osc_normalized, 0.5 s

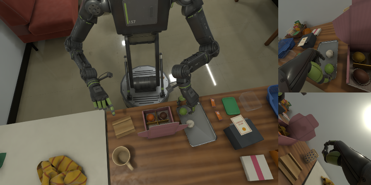R 518 -205 145, 76 12 -63, 51 48 71, 0, tips 33 78 94, 29 110 121, 5 40 64, -10 37 59, -22 37 55. L 499 195 67, 14 -14 -98, -72 -69 -1, 39, tips 15 -10 124, 15 -83 126, 6 -44 74, -10 -40 66, -21 -39 60. Base. Camera 795 -14 876, -45 -3 -89, 5 100 -6

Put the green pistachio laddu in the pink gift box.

[0.000, 0.000, 0.000, 0.000, 0.000, 0.000, 1.00, 0.000, 0.000, 0.000, 0.000, 0.000, 0.000, 0.000, 0.000, 0.000, 0.000, 0.000, 0.000, 0.000, 0.000, 0.000, 0.009, 0.012, -0.221, 0.003, 0.015, 0.000, 0.20, 0.000, 0.000, 0.000, 0.000, 0.000, 0.000, 0.000, 0.000, 0.000, 0.000, 0.000, 0.000, 0.000, 0.000, 0.000, 0.000, 0.000, 0.000]
